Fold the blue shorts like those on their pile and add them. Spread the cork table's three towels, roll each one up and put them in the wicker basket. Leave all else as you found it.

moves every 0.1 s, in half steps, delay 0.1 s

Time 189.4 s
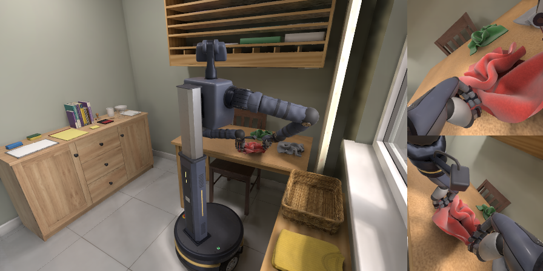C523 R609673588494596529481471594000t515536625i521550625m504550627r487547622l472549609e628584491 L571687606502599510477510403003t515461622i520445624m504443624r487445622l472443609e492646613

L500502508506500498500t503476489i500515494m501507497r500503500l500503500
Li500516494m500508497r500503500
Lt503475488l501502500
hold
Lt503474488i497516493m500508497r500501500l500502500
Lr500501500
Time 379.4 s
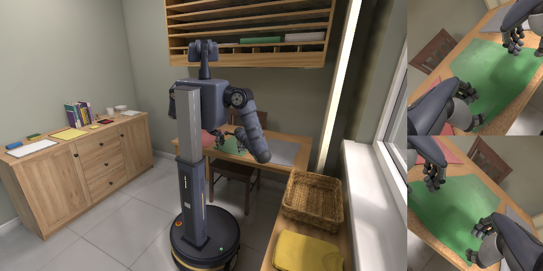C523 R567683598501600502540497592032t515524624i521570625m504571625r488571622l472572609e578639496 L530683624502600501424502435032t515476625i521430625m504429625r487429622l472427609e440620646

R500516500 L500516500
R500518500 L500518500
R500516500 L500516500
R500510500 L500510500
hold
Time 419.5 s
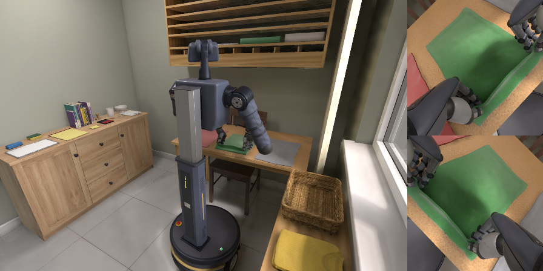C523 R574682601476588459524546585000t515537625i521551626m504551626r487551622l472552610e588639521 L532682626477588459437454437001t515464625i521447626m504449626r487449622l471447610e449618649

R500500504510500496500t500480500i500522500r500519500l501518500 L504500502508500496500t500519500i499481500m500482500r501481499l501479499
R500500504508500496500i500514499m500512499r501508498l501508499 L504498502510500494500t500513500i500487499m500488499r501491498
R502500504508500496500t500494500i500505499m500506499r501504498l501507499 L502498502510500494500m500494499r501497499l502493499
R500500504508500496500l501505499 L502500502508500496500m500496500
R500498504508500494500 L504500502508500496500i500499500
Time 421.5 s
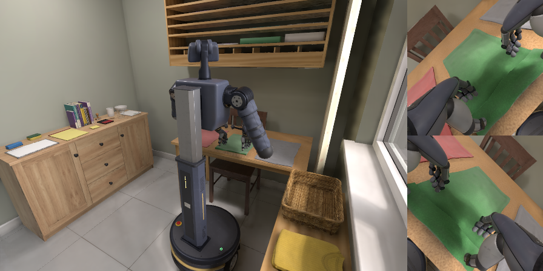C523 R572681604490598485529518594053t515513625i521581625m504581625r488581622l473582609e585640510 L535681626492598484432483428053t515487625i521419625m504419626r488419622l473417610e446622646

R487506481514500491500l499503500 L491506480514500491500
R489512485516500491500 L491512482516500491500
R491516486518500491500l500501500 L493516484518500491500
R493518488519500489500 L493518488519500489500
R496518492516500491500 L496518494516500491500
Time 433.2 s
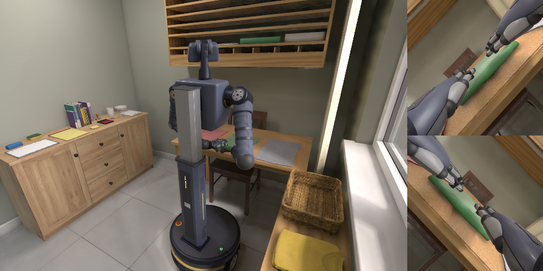C523 R565693592525588541524453585030t556604575i527643597m504654602r482645597l460623585e550635476 L528692613524588542437547438029t556396574i527357597m504346602r483356598l460377585e441635627

R500532502 L502532502
R502522504 L502522506
R509510512 L507510512
R513504519 L511504519
R515502523 L515502525
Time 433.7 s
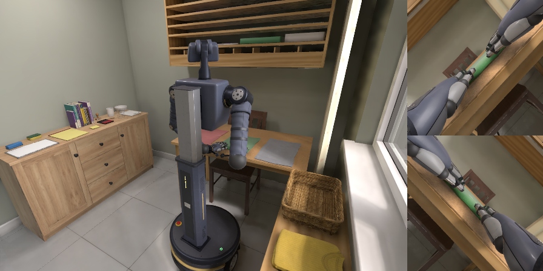C523 R566699594525587543523452584030t556604575i527643597m504654602r482645597l460623585e541637480 L529699614525587543438549438029t556396574i527357597m504346602r482355597l460377585e443637625

R515502523 L515502525
R513500523 L513500523
R513500523 L513500523
R513500523 L513500523e511494515
R513500523 L513500523
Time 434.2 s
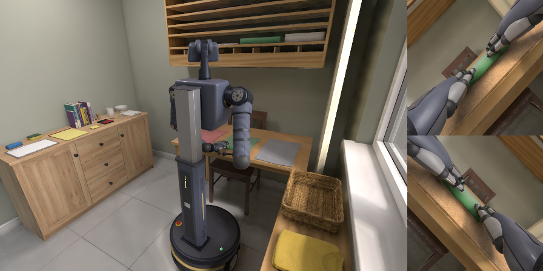C523 R570699601525587542523452585030t556604575i527643597m504654602r482645597l460623585e547640485 L533699621525587543438548438029t556396574i527357597m504346602r482355597l460377585e445636627

R513502523 L513500525
R515500523 L513502523
R513500523 L513502523
R513500521 L513500521
R509500514 L509500514
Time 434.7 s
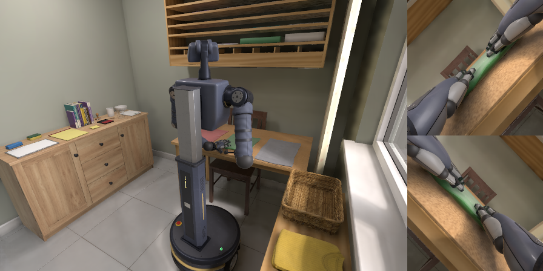C523 R573700607525587542523452585030t556604575i527643597m504654602r482645597l460623585e553642490 L537699628525587543438548438029t556396574i527357597m504346602r482355597l460377585e447635630

hold
hold
hold
hold
R500480502 L500480500
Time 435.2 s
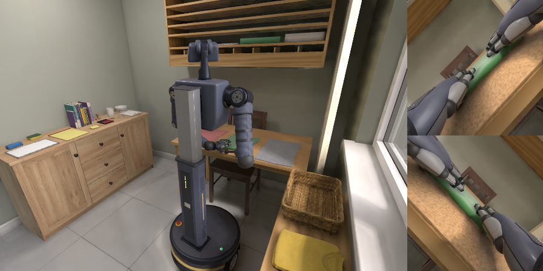C523 R574700608525587542523452585030t556604575i527643597m504654602r482645597l460623585e554643491 L537699629525587543438549438029t556396574i527357597m504346602r482355597l460377585e447634631

R502460502 L500460500
R504450502492500504500 L500452504490500504500e489480525
R504450502483500511500 L500450504483500511500e490474535
R506450502477500513500 L500448506479500513500e490474535
R506450502477500513500 L500448506477500513500e492474530
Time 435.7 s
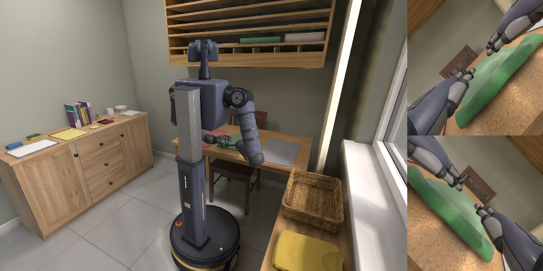C523 R575689608521591535526460588030t556604575i527643597m504654602r482645597l460623585e567641491 L537689629520591535436540434029t556396574i527357597m504346602r482355597l460377585e445631635

R504450502477498515500 L498448506477500513500e494472530
R502448502477498515500 L498448506479500513500e498472530
R504448502479500513500 L498448506479500513500e502474530
R504452502479500513500 L500452506479500511500e503476528
R504472502486500509500 L498472504486500507500
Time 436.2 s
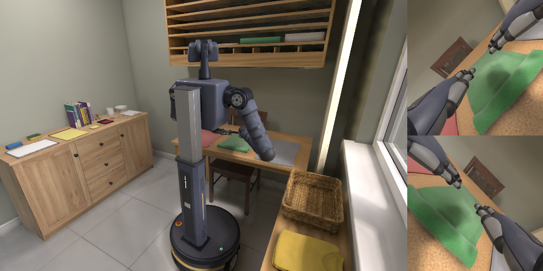C523 R575675608509598515529483594030t556604575i527643597m504654602r482645597l460623585e584638499 L536675630509598515432517428029t556396574i527357597m504346602r482355597l460377585e444624643

R500490502 L500490500
hold
hold
hold
R502500500 Lt510508505i499504506m500503503r500500501
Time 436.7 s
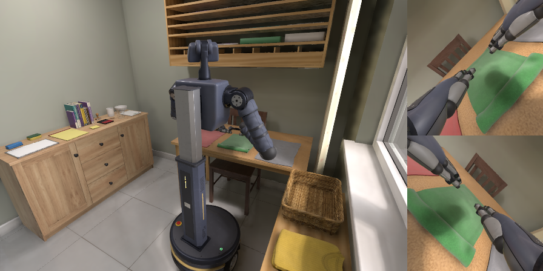C523 R575673608506599511529487595030t556604575i527643597m504654602r482645597l460623585e587637502 L536672630507599511432513428029t556396574i527357597m504346602r482355597l460377585e444622646

Lt522531519i497516516m500511510r501505506l501501501
Lt515560537i496524521m500524518r503516515l504506507
Lt483583544i495531521m500536519r504522517l508512512
Lt445585531i497521511m500533513r503526515l509515513
Lt445559512m500521505r502521510l507510508
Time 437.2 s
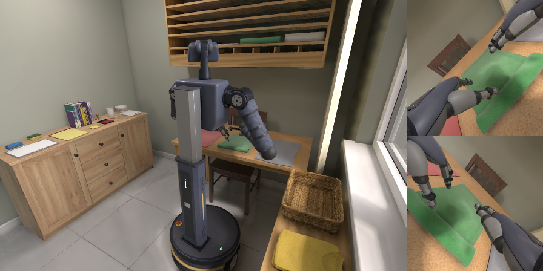C523 R576673608506599511529487595030t556604575i527643597m504654602r482645597l460623585e587637502 L536673630507599511432513428070t564468619i522388622m504378623r486374614l466386595e444622646

Lt469530499m500510501r501515506l503504503
Lt491512497l501501501
Lt494504499i500497499l501502502
Rt510493504i499495505m500497502r500499501
Rt522468520i498487513m500490509r501494506l500499502 Ll501502502
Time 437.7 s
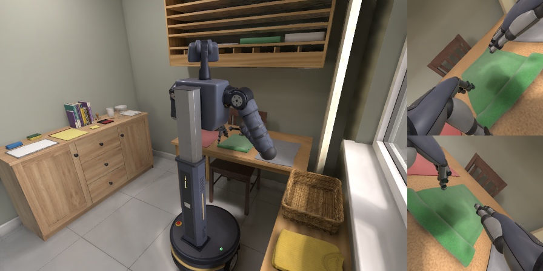C523 R576673608506599511529487595030t556603575i526643597m504653602r482645597l460623585e587637502 L536673630507599511432513428096t518513623i521396625m504394625r487393622l471394601e444622646

Rt513438538i496473522m500472518r502488511l503497505
Rt479415545i496472520m500466519r504471520l507491511
Rt442415529i497482511m500472512l510484514
Rt450448512i498487506m500482505l507488510
Rt467472499m500489502r502488505
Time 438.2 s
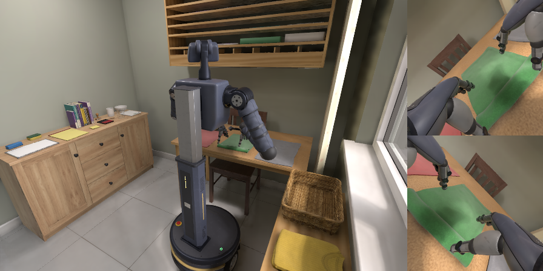C523 R576673608506599511529487595093t536505626i522611622m504615624r486616618l469610598e587637502 L536673630507599511432513428096t516512623i521395624m504394625r487393622l472396602e444622646

Rt489489497l501498502
Rt494502499i500495501m500493500r501490502l502494504 Lt499496501i500504501m500505500r500504500l500503502
R500502500t497514500i500488501m500487500r500486500l502489506 L500502500t499489501i500512501m500512500r500512500l501509505
R498504500t498515501i500488501 L500504500t500489501i500511500m500512500r500511500
R498506500t499513500i500491499m499488500r500489500l501492504 L500506498498500500500t500487500i500508499m500512500r500511500l501509504
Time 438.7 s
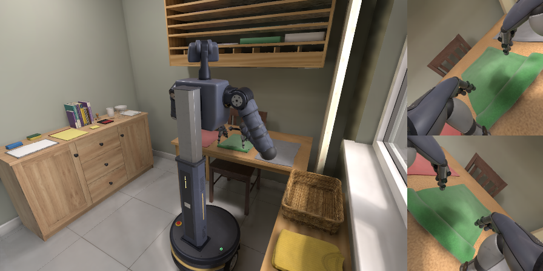C523 R576673608506599511529487595083t515500624i521596626m505598625r488598622l472599605e587637502 L536673630507599511432513428086t515504624i521404627m504402625r487402622l472401605e444622646

R498510500498500500500t500505500i500491499m499488500r500488500l500494503 L500510498t500488500i500509499m500512500r500511500l500510503
R498514500t500504500i500490500m500488500r500488500l500489503 L500514498498500502500t500488500i500512500m500512500r500511500l500510502
R498516500498500502500t500504500i500495500m500495500r500495500 L500516498t500497500i500502500m500501500r500507500l500506501
R498518498t500501500i500499500m501500500r500497500 L500518496t500493500i500502500m500501500r500506500l500505500
R498520498498500502500t500506500i500498500m500499500 L498520496498500500500t500496500i500504500m500504500r500505500l500504500
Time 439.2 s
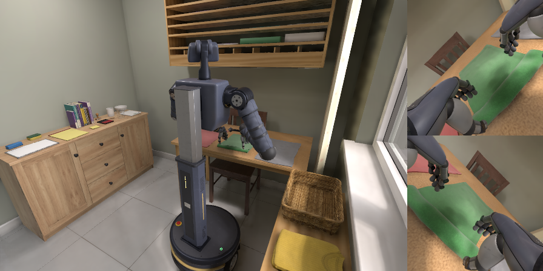C523 R575676608505599510530489595059t515510624i521584625m504584625r488584622l472585610e586638502 L536676630506599510432511428060t515490624i521415625m504415625r487416622l473415609e445622645

R498522500t500502500m500498500 L498522496i500505500m500505500
R498520500498498500500t500503500m500498500 L500522498498500502500t500501500i501500500m500501500
R496520500498498502500t500499500m500499500 L500520498498500502500t500495500i500502500m500501500
R498520500498500502500 L500520496t500499500i500502500m500502500
R498518500 L498520496498500500500t500497500i500503500m500502500
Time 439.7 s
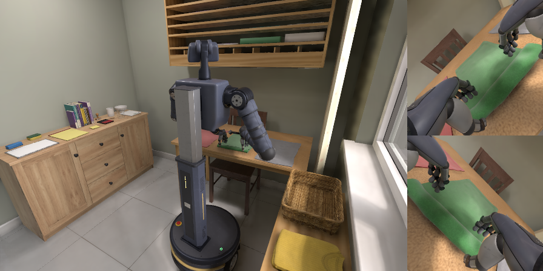C523 R574682608504600508529491595055t515512624i521582625m504582625r488583622l472585610e585638502 L536682629505600508432510428050t515485624i521420625m504419625r487421622l473419609e445624643

R498516500498500500500 L498518498t500501500i500501500
R498514500 L500514498498500502500t500501500e504498502
R500512500 L500510498e506498504
L500508500
R500504500
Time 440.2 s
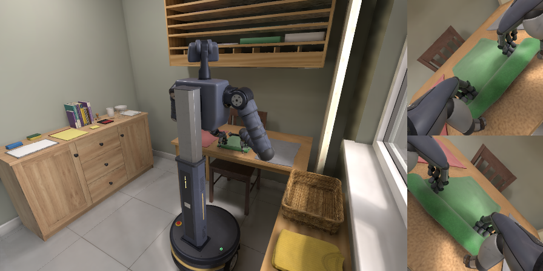C523 R574686608504600507529492595055t515512624i521582625m504582625r488583622l472585610e584639502 L536686628504600507432508427049t515485624i521421625m504421625r487421622l473419609e445625643

hold
R500500500498500502500
hold
R500500500500500500500
hold
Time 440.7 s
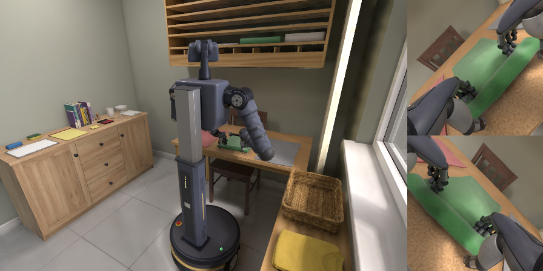C523 R574687608503600506529493595055t515512624i521582625m504582625r488583622l472585610e584639503 L536686628504600507432508427049t515485624i521421625m504421625r487421622l473419609e445625643

hold
hold
hold
R502500502t500508500i500492500m500491500r500492500l500493500 L502500502t500492500i500508500m500508500r500509500l500508500
R504500504t500512500i500488500m500488500r500488500l500489500 L502500504498500500500t500498500i500501500m500501500r500506500l500506500
R506498504496500502500t500511500i500488500m500488500r500488500l500490500 L500500506494500502500t500493499i500503500m500501500r500505500l500505500
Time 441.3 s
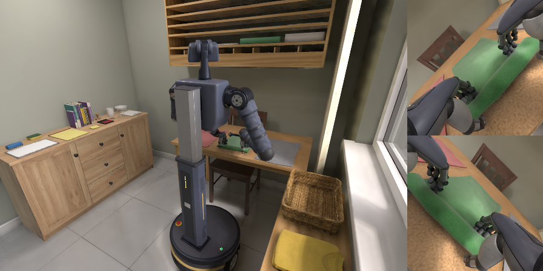C523 R574687608503600506529493595047t515516624i521578626m504577625r488578622l472581610e584639503 L536686628504600507432508427042t515482625i521425625m504425625r487425622l473423609e445625643

R504496504490500506500t500502500i500499500m500499500r500494500l500493500e519494519 L500498506490500506500t500496500i500505500m500505500r500505500l500504500
R504496504484500509500t501506499i500497499m500498499r500494500l500493500 L500496506484500509500i500505500m500505500l500505500
R506496504481500511500t501510498i500494499m500497499r500495500l500494500 L502496508481500511500t500497500i500505500m500505500
R506496506477500513500t501511498i500493499 L502496508477500513500t500499500i500501500m500501500r500503500l500504500
R506494510473500515500t500508498i500495499m500497499r500498500l501497500 L504494508473500515500t500495499i500503500m500501500r500503500l500503500
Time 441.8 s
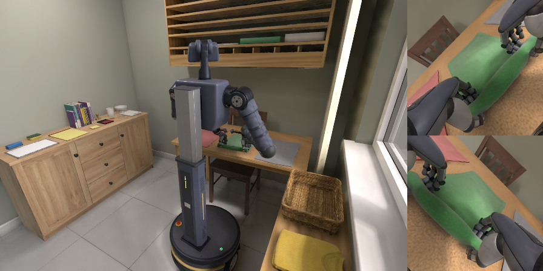C523 R575686609496600494529507595024t516529623i521567625m504569625r488566622l472568610e588638508 L536686629497600493432493427032t515476624i521430625m504429625r487432622l472430609e446622645

R507494512469500518500t500505499i500496499m500497500r500497500l501497500 L504494508471500517500t500491498i500505499m500503499r500503500l500503500
R506494510469500518500t500502500 L504494508469500518500t501489498i500506499l500502500
R506494510469500518500t500500501i500499500l500498500 L504494508469500520500t501491498i500505499m500504499r500502500l500502500
R506496510469500518500t499498501i500500501m500499500r500498500l500498500 L504494508469500520500t500495499r500502500l500502500
R506496510469500518500t499497501r500498500l500498500 L506496510469500518500t499500500m500502500r500503500l500503500e529484517
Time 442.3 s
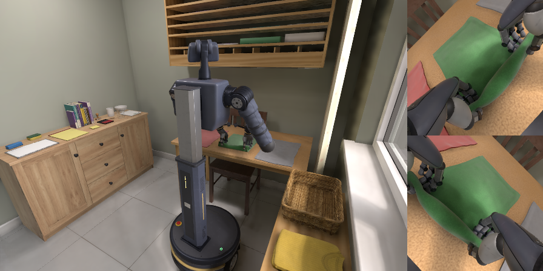C523 R576684610480592466525538589015t516534623i521563624m504565625r488562622l473564610e592637524 L536684630480592466436462434015t516465622i521436624m504433624r487436622l472434609e451618650

R507496512469500518500m500499501r500497500l500498500 L507498512467500518500t499503501
R507498514467500518500t500498501l500498500 L507498512467500520500t500504502i500500501m500500501r500502500l500502500
R507498512471500517500m500499500 L506498510471500517500t500504502i500499501
R504498506483500511500m500499500r500498500l500498500 L504498508483500511500r500502500l500502500
R500498502t500499500m500499500 Li500501500m500501500r500502500
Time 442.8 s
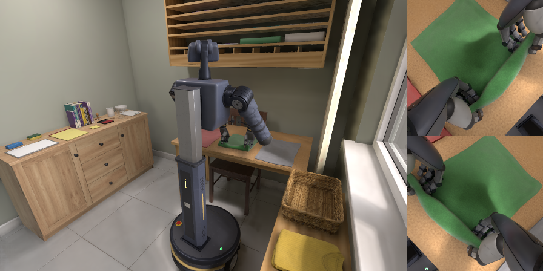C523 R578683612466574442517565574018t515531624i521563625m504564625r488559622l473561610e593634541 L538683632467574442444435449019t515469624i521436625m504434625r487439622l472437609e460615653

L498498498m500501500r500502500l500502500
hold
Lm500501500r500501500
hold
R504500504504500498500t500498500i500501500m500501500r500502500l500502500 L504500504502500498500t500501500i500499500m500499500r500499500l500499500
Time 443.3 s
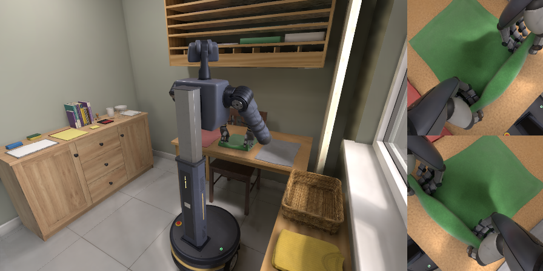C523 R577683612466574442516566573018t515530624i521563625m504563625r488558622l472560610e592633542 L537683632466574441445434449018t515470624i521437625m504435625r487441622l472439609e461615653

R509496514510500496500t500492501i500508501m500508501r499510501l499510501 L509496514510500494500t500508501i500492501m500493501r500490500l500491501
R511496521516500491500t500486501i500515501m500513501r500518500l499517500 L513494521516500491500t500514500i500485500m500487500r500486500l500482501
R513496525519500489500t500486500i500515500m500513500r500519500l500514500 L515496523519500489500t500515500i500485500m500486500r500482500
R513498523521500487500m500510499l501512499 L515498525521500487500r500487500l501489499
R513498523523500487500r500506500l501508499 L515498525523500485500l501494499
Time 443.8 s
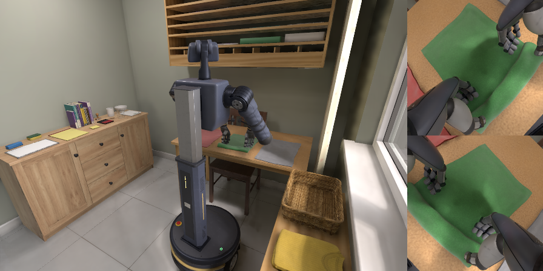C523 R580682617471583451521555581046t515516625i521578625m504576626r488577622l472576610e593633541 L541682637472582451440445442047t515484625i521422626m504422625r487424622l472422610e460615653

R511500523525500487500 L517500525525500485500
R511502525525500485500 L517502523525498487500
R511502523523500485500 L515502523523500487500
R511504523523500487500 L515502523523500487500
R509502518518500491500 L511502517517500489500
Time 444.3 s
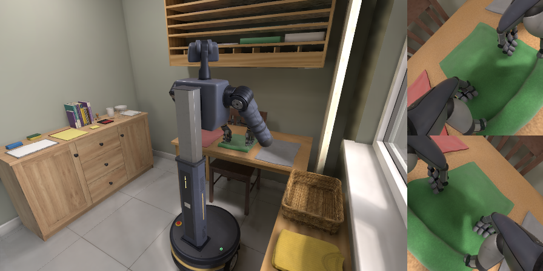C523 R584683625483594471526532591052t515513624i521580625m504581625r488580622l473583609e593634537 L546683645484594471434468432052t515486625i521420626m504420625r487420622l473417610e458615653

R504500508508500496500
hold
hold
R482484491512506505500t500497500i500503500m500503500r500504500l500503500 L501484482501494488500t500501500i500499500r500499500l500499500e482498501
R465470482523510513500 L502470464501490476500
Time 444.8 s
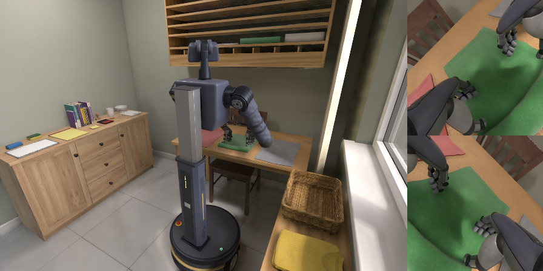C523 R585683627486596478528525593052t515513624i521580625m504581625r488580622l473583609e593635535 L547683647488596476434475430052t515487625i521420626m504420625r487420622l473417610e457616653

R459476474525512515500 L500474452500488470500
R459488474525512513500 L498488452501488472500
R466498470518508505500 L490498456505494480500
R474502465514502497500 L484502461509498490500
R478502463512500495500 L480502461512500493500
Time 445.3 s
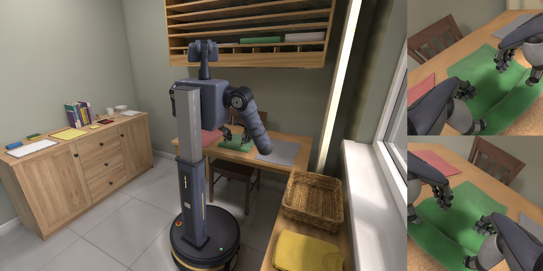C523 R574679620476597500534508593057t515511624i521583625m504583625r487584622l472586609e588639519 L547679635512597480436492424053t515487625i521419626m504420625r487419622l473416610e448620648

R478502461512500493500 L478504461512500493500
R480514467512500493500 L480516467512500493500
R485528477512498493500 L487530477512500493500
R493536488512498493500 L493536488512500493500
R500534498510500494500 L498532496510500494500e495512486
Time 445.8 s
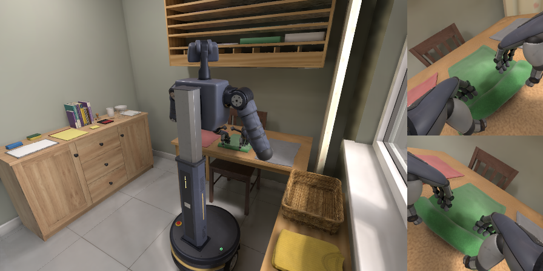C523 R570683613482598511534495594058t515511624i521583625m504583625r487584622l472586609e583640505 L542683627518598491436505423053t515487625i521419626m504420625r487419622l473416610e442625642

R500520500 L500520500506500496500
R498506500502500500500
hold
hold
R502500502t500505500i500496500m500496500r500496500l500495500 L500498502t500496500i500504500m500504500r500504500l500503500
R504500504t500513500i500488500m500488500r500488500l500488500 L502498506t500488500i500512500m500512500r500512500l500511500
